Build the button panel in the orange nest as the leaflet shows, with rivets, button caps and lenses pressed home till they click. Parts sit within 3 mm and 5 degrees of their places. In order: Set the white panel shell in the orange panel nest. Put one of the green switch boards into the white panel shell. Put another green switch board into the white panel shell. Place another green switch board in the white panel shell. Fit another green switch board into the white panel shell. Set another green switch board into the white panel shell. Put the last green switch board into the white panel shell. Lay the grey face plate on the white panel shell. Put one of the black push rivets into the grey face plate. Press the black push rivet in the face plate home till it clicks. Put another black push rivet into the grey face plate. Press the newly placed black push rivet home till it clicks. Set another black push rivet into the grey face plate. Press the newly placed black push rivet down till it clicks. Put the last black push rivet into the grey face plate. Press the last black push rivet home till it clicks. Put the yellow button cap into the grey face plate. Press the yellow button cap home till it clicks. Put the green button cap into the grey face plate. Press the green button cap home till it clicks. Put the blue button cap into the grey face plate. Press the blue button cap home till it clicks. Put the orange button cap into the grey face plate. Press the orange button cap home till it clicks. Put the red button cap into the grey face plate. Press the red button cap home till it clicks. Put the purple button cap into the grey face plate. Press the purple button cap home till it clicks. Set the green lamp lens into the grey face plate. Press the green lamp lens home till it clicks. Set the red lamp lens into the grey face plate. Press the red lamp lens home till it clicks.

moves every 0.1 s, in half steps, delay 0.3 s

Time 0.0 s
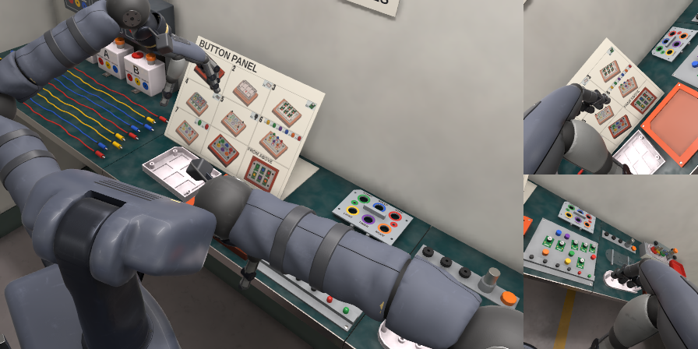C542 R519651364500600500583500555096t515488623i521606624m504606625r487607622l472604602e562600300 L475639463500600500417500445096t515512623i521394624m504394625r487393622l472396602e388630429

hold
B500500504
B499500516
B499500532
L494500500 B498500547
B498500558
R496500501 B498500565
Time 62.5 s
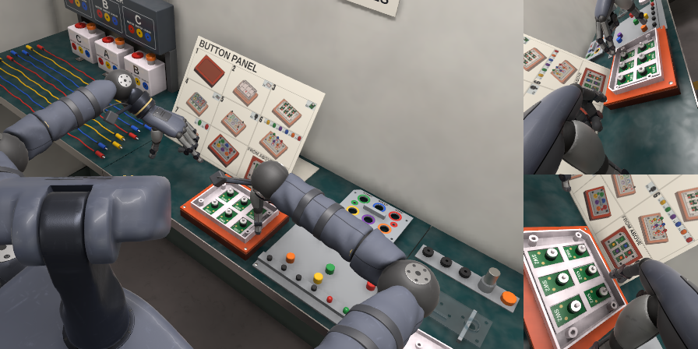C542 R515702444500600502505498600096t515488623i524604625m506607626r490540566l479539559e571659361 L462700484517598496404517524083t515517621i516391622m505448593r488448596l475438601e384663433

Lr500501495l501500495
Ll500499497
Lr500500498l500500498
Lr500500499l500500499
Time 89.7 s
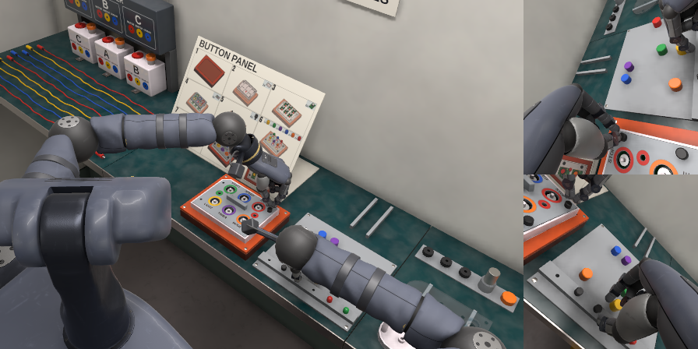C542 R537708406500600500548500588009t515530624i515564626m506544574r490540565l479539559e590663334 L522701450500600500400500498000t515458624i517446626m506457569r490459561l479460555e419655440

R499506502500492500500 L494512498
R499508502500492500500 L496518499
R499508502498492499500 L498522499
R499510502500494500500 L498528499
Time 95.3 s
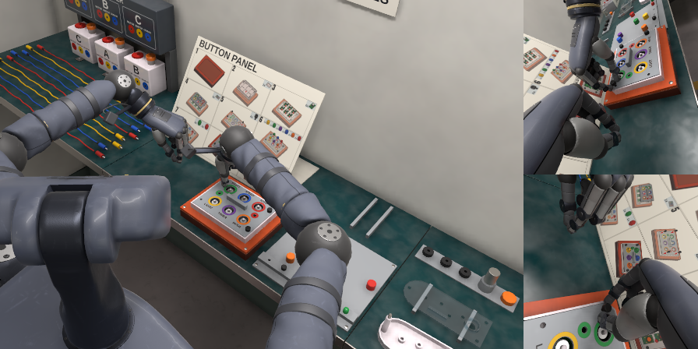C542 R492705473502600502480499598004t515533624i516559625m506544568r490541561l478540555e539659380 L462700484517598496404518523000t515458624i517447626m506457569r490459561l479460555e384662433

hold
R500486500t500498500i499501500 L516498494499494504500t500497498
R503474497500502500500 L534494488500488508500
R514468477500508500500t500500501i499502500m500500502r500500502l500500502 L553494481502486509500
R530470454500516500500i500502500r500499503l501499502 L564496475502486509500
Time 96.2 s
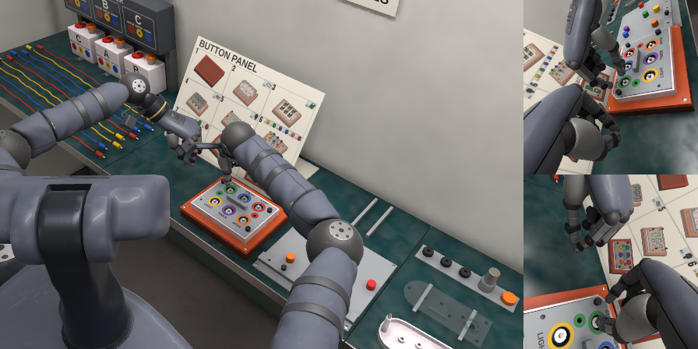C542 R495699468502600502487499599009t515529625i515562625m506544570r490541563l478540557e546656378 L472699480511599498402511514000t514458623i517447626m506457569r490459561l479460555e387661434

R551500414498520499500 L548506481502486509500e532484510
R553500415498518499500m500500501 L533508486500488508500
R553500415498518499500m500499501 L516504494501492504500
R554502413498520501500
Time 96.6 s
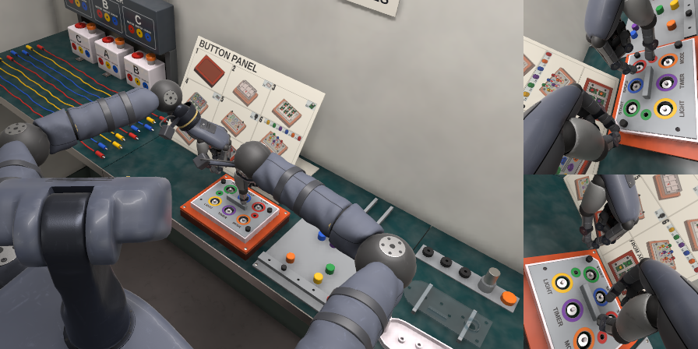C542 R507698449501600502502498600009t515530624i516564625m506544572r490540565l479539559e564653367 L488700474504600500400504504000t514458623i517447626m506457569r490459561l479460555e396658437

R551504414498520501500 Lt501497499
R551510416498520501500e547496438
R546524427498520499500e536502447
R536536441498520499500 L500500500
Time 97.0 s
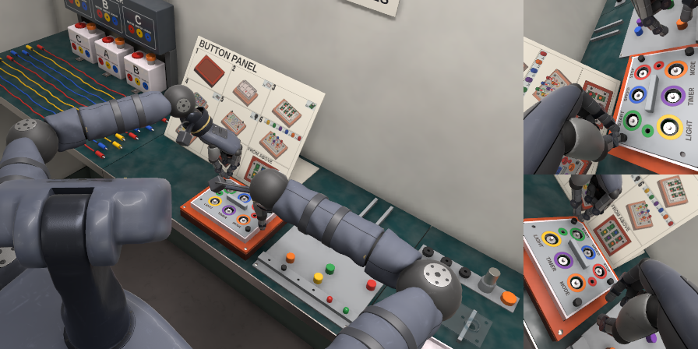C542 R518698430501600502517498599009t515530624i515564625m506544574r490540566l479539559e578653354 L493701473500600500400500498000t514458623i517447626m506457569r490459561l479460555e399657438

R522540464496520501500
R510536486498518501500
R503522497498510499500
hold
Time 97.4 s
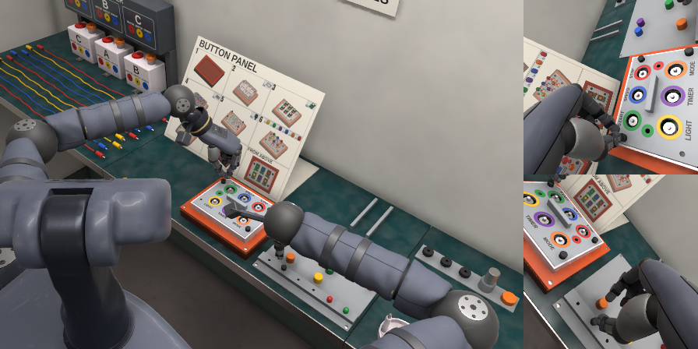C542 R528703414500600501532499595009t515530624i515564625m506543574r490540566l479539559e586654343 L493701473500600500400500498000t515458623i517447626m506457569r490459561l479460555e399657438

hold
hold
R499502502 L498506499
R499506502 L496514501
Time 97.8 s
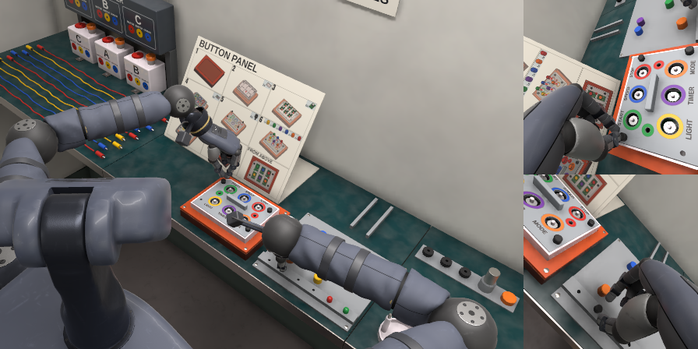C542 R529708412500600500540500592009t515530624i515564625m506543574r490540566l479539559e586657343 L493701473500600500400500498000t515458623i517447626m506457569r490459561l479460555e399657438

R499508502 L496520501
R499508502 L498522499
R499510502 L500526500
R499512502 L498534499t501496499i500503499
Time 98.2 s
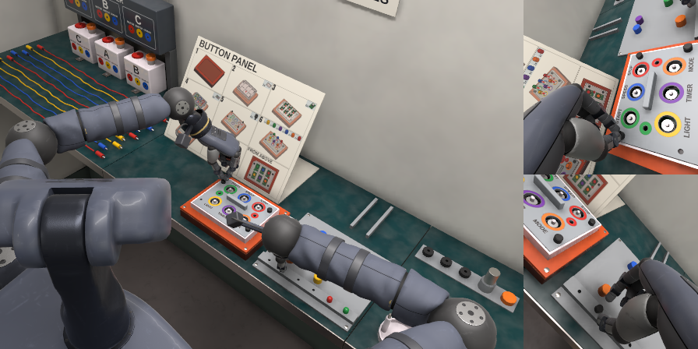C542 R529709412500600500540500592009t515530624i515564625m506543574r490540566l479539559e586657343 L492703473500600500400500498000t515458623i517447626m506457569r490459561l479460555e398658438

R501512502 L498536499t501496500
R501514504t500503500i500497500 L498530501497500503500i500504499
R503514505t500504500i500496500 L498516501t501495500
R503512505t500504500 L499500502t501496499i501503499
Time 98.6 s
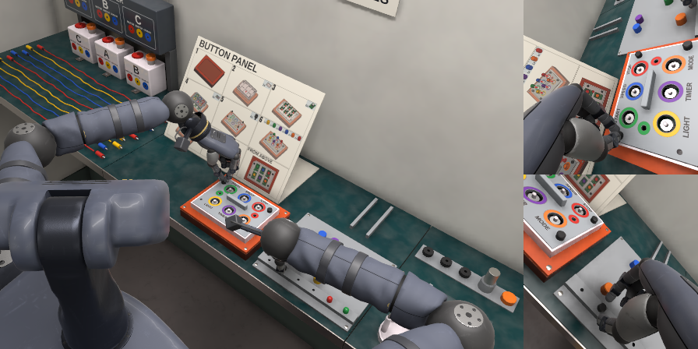C542 R529710412500600500540500592009t515530624i515564625m506543574r490540566l479539559e586658343 L492704472501600501400501498000t514458623i517447625m506457569r490459561l479460555e398659438

R501510504t500504500i500496500 L499490502t502495499i501505498
Rt500502500i500498500 L500482500
Rt500503499i500497499m500500498r500500498l500500498 L499482498i500506498
Rt501504499i501496499m500500497r500500497
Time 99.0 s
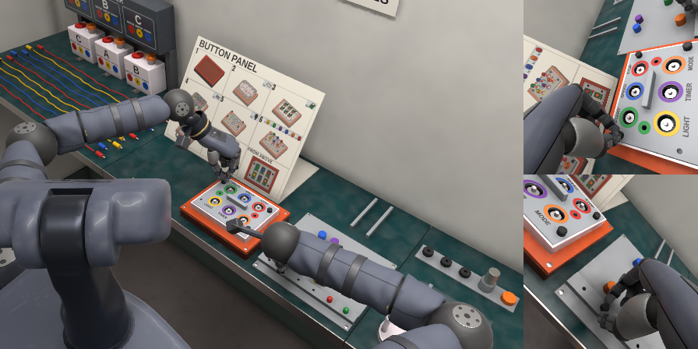C542 R530713413500600500540500592003t515534624i516561625m506543574r490540566l479539559e586660343 L492703473500600500400500498000t514457624i517447626m506457569r490459561l479460555e398659438

R500502500m500500497l501500497 Lt501495499
Rm500500497r500500497
Rm500500497l500501498
Rr499501498 L500500500
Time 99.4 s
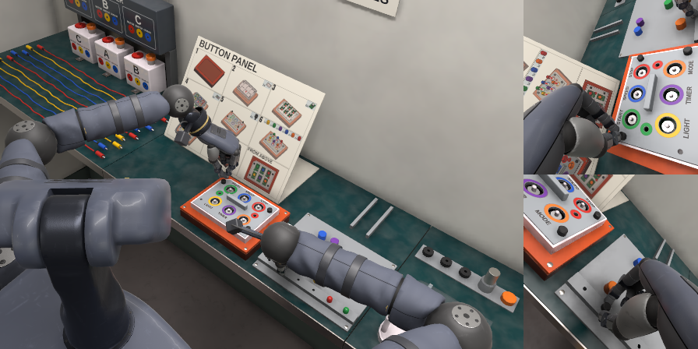C542 R529713413500600500540500592001t515535624i516559625m506544572r490540563l478539558e586660343 L492701472500600500400500498000t514457624i517447626m506457569r490459561l479460555e398658438

R500500500t500504499 L498500501
R500488500 L479494509499508496500i501505498
R498474499 L454488517499514489500
R493452504500494500500 L429492525499516487500t501496498e454506486
R484438512501486498500 L411496531499516489500i501505499
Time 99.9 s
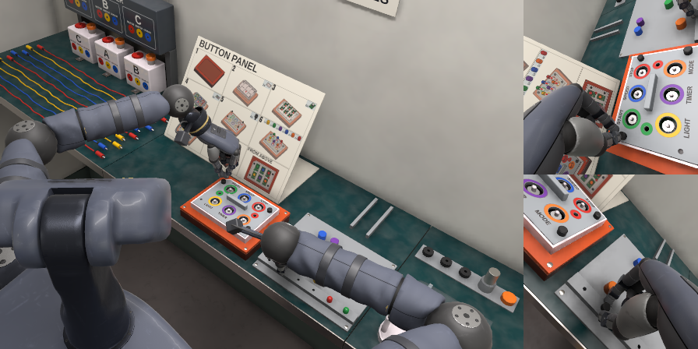C542 R529713413500600500540500592001t515535624i516559625m506544568r490541561l478540555e586660343 L492701473500600500400500498000t514457624i516447626m506457569r490459561l479460555e398658438

R465442532500482500500e480462530 L407500534499518489500
R444454550500480500500 L411502533499518489500
R432472563500480500500 L428504529499516489500
R427490566500480500500 L449508520499516489500t501496499
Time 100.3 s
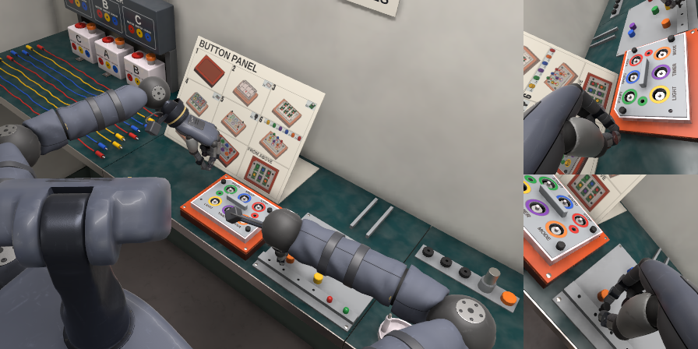C542 R528706414500600500537500593001t515535624i516559625m506544568r490541561l478540555e586655344 L481699477507600499401507508000t514457624i517446626m506457569r490459561l479460555e389659435

R425498565502480501500 L475506508
R425500565502480501500e440496557 L496500501
R425500565502480501500 L502498499500502500500i500504499
R425500567502480501500
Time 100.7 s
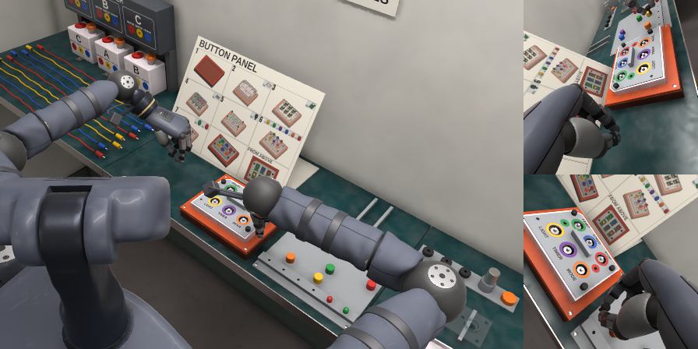C542 R514697427501600499520501598001t515535624i516559625m506544568r490541561l478540555e576651357 L462700484516599496404517522000t514458624i517447626m506457569r490459561l479460555e384662433

R425502567502480501500 L500500500t501497498
R427504566502480501500
R436506556502480501500e436504533
R449512547502480501500 Lt501496499e500496500
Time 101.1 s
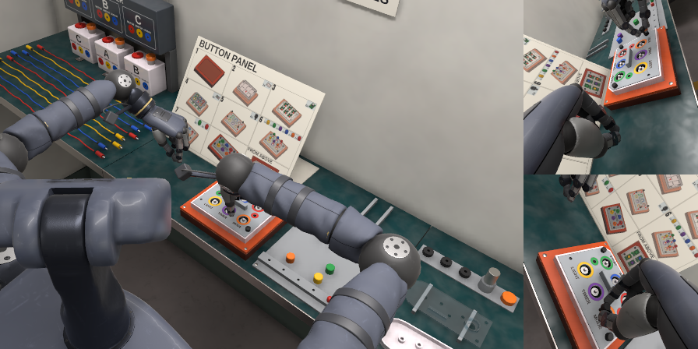C542 R497697442501600499505501600001t515535624i516559625m506544568r490541561l478540555e561652369 L462700484517598496405518524000t514458624i517447626m506457569r490459561l479460555e384663433

R467514533502480501500
R483518516501482502500 Li501503499
R495514505499488502500
R499502502500496500500
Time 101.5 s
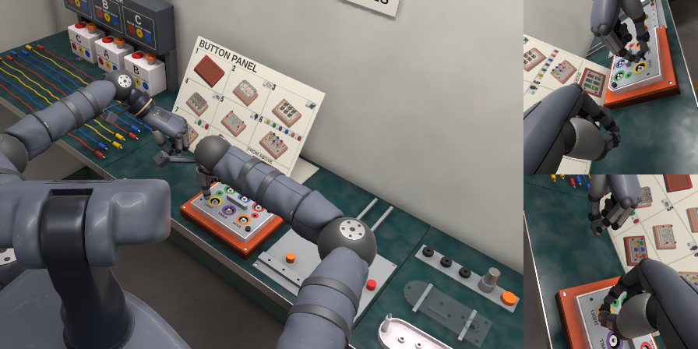C542 R482699455501600500489500599001t515535624i516559625m506544568r490541561l478540555e546653377 L462700484517598496404518524000t514459623i517447626m506457569r490459561l479460555e384663433

hold
hold
R502506499504500501500
R504512499507500504500
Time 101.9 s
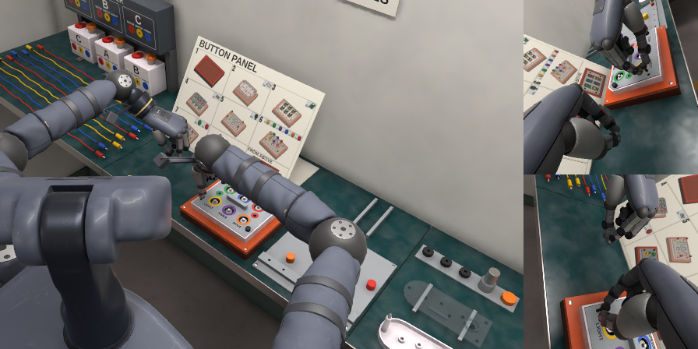C542 R480701457500600499480501598001t515535624i516559625m506544568r490541561l478540555e544655378 L462700484517598496404518524000t514458624i517447626m506457569r490459561l479460555e384662433

R504514499t502503499
R502512499 L500500500
R500510500 Li500503499
R500508500t500503499 Lt501497499
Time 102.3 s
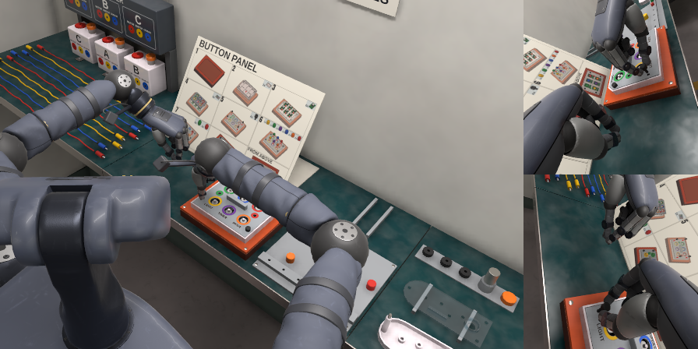C542 R480702457499600502480497598001t515535624i516559625m506544568r490541561l478540555e546656377 L462700484517598496404518524000t514458624i517447626m506457569r490459561l479460555e384662433

R500506500t500501500i500499500
R500504500t500499500i500501500
Rt500498500i500502500
Rt500497500i500504500
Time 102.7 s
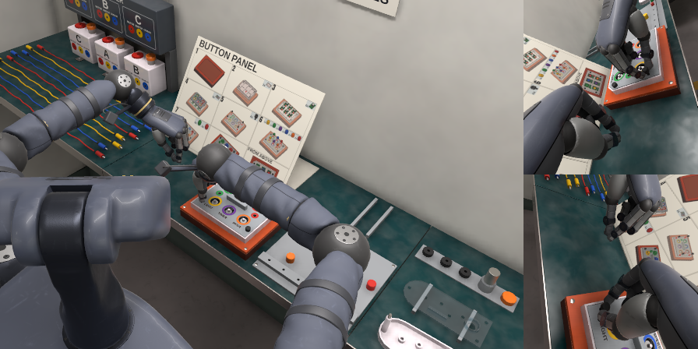C542 R480705457499600503480497598001t516535624i516559625m506544568r490541561l478540555e546657377 L461700484517598496404518524000t514458624i517447626m506457569r490459561l479460555e384662433

Rt500497500
Ri499502500m500500502r500500502l500500501
Rt499498500i499501500m500499503l500499502
R501498498t499496500i499504500m500499503r500500502l501499503 L503500497499498502500
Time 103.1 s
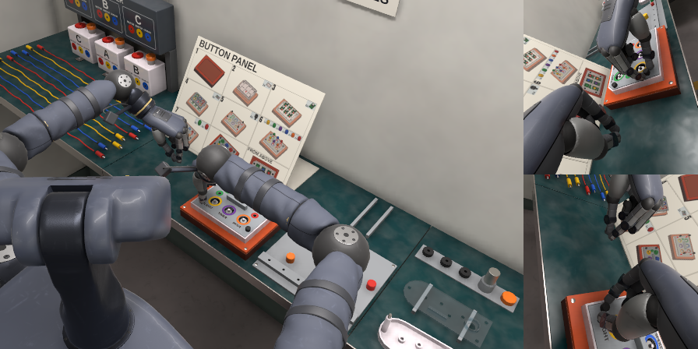C542 R480705457499600503480497598004t516533624i516561625m506544568r490541561l478540555e546658377 L462700484517598496404518524000t514458624i517447626m506457569r490459561l479460555e384662433

R501486498t499495500i499505500m500500502r500500502 L510496486501494504500
R505474497m500500502r500500502 L519494474500488506500
R523468481500496500500i500502500m500500502r500500502l500500501 L529494458500486508500
R546472464501490498500m500501502l500500501 L539496444502486509500i501502499
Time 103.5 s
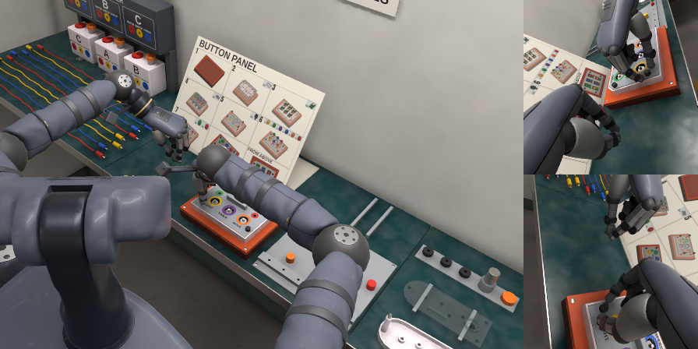C542 R480705457499600503480497598009t515530624i515564626m506543571r490541563l478539557e546658377 L462700484517599496404517523000t514458624i517447626m506457569r490459561l479460555e384662433

R568480452498490499500 L549496432502486509500
R580490444498490499500r500499501 L551498429499486510500e494482498
R583498441498490499500 L548500434500488508500i500503499
R584500439498490499500e581498436 L540504442502488509500
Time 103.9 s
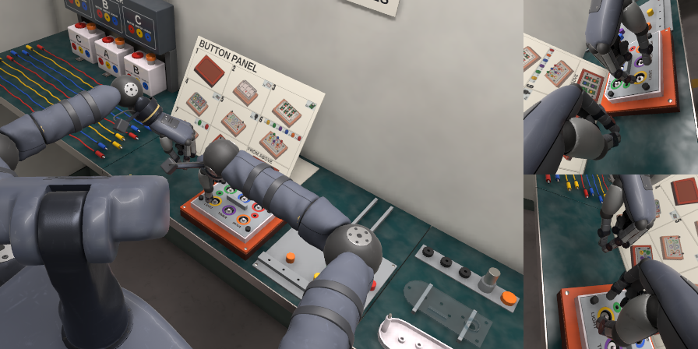C542 R485699453499600503477497597014t515526624i515568626m506543573r490541565l479539559e553655374 L468699475511599498402511514000t514458624i517447626m506457569r490459561l479460555e380661431

R584500439498490499500 L530508456502486509500
R583500441498490499500 L522508473500486508500
R581500440498490499500 L510506486
R581500440498490499500
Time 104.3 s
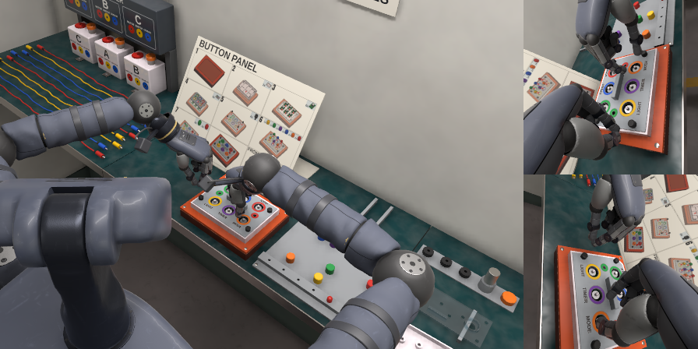C542 R504698440499600502470498595015t515526624i515568626m507544574r490540566l479539559e571655361 L478700461504600500400504504000t514458624i517447626m506457569r490459561l479460555e380658431

R581500440498490499500e554500413
R583500441498490499500
R583504441498490499500 L501500498
R581514442498490499500
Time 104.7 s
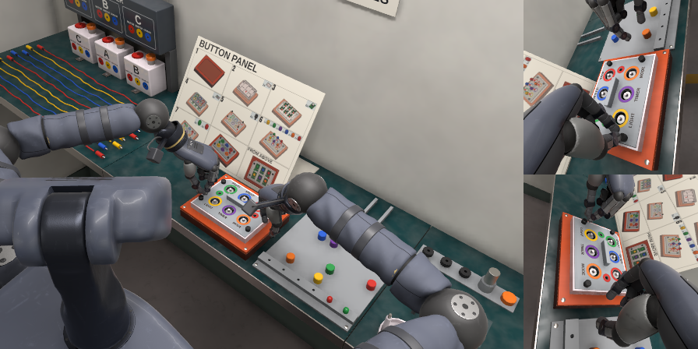C542 R522698427500600502462498593015t515526624i515568626m507544574r490540566l479539559e585657344 L480701457500600500400500498000t514458624i517447626m506457569r490459561l479460555e382657432

R569530450498490499500
R551544462498490499500
R530546479498490499500
R513538491498490499500
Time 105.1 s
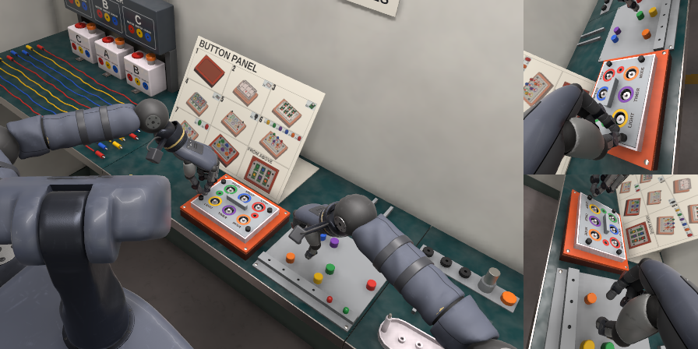C542 R540699413500600501455499589015t515526624i515568626m507544574r490540566l479539559e594658324 L480701457500600500400500498000t514458624i517447626m506457569r490459561l479460555e382657432

R502522499
hold
R500500500
hold
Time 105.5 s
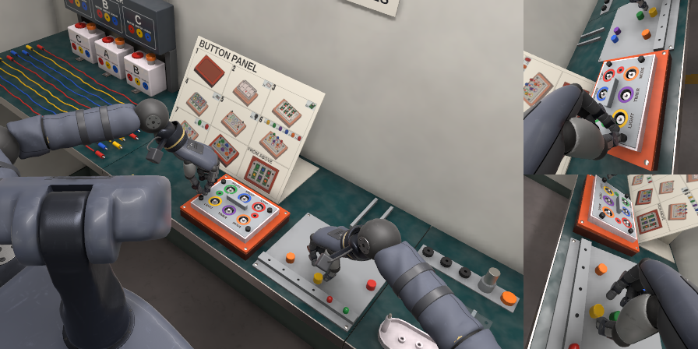C542 R548708408500600500448500586015t515526624i515568626m507544574r490540566l479539559e596663316 L480701457500600500400500498000t514458624i517447626m506457569r490459561l479460555e382657432

L500502500
R499502502500504500500 L496508499
R499504502500508500500 L494514500
R499506502500508500500 L496518501
R499508502500508500500 L498522499
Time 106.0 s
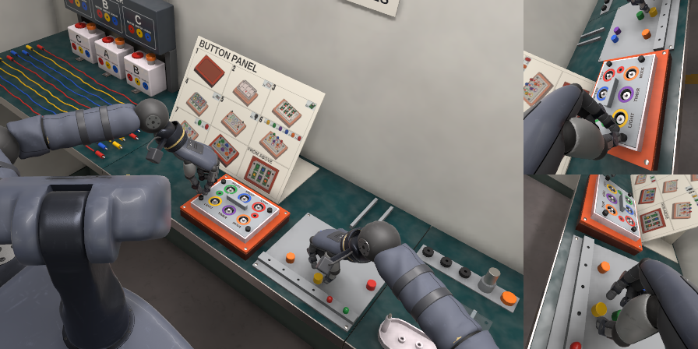C542 R548710408500600500448500585015t515526624i515568626m507544574r490540566l479539559e596663316 L480701457500600500400500498000t514458624i517447626m506457569r490459561l479460555e382657432

R499508502500508500500 L498526499
R499510504500506500500e499498504 L498534499t501496499i500504499
R501512504e499498504 L498536501
R503514505t501504500i500495500 L496532501
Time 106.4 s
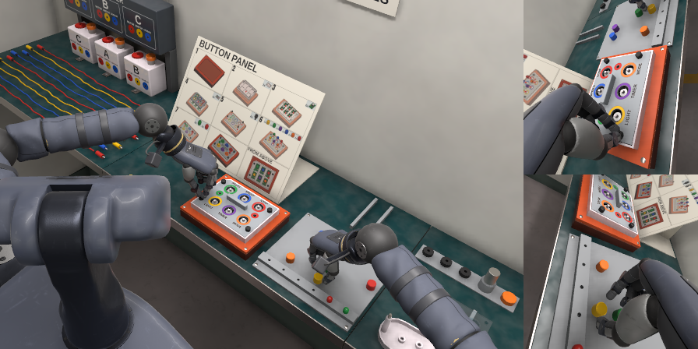C542 R548711408500600500453500588015t515526624i515568626m507544574r490540566l479539559e596664316 L480704457501600500400501498000t514458624i517447626m506457569r490459561l479460555e381658432

R503514505t500504500 L498516501t502495500
R501512504t500504500i500494500 L498500501
R501508504t500504500 L498488501t502495499i501505498
R499504502i500495499m500500499r500500499 L498482499
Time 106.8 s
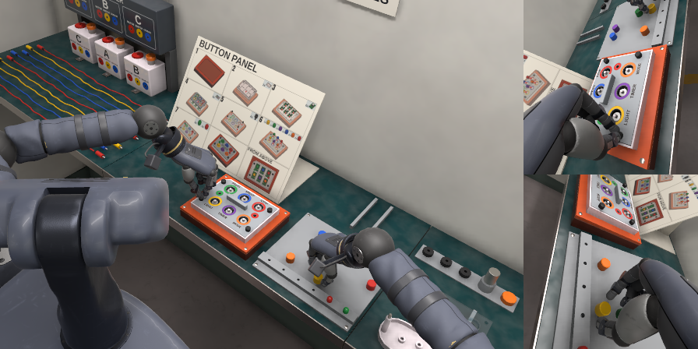C542 R548713408500600500455500590014t515527624i515567626m507544574r490540566l479539559e596664316 L480704457502600501400502498000t513458623i517448626m506457569r490459561l479460555e381658431

Rm500500497r500500498l500500498 L500484500t501495498i500506498
Rt500504499i501494498r500500497
Ri501495499m500500497r500500497l501500497
Rm500500497l501501498 Lt502495499
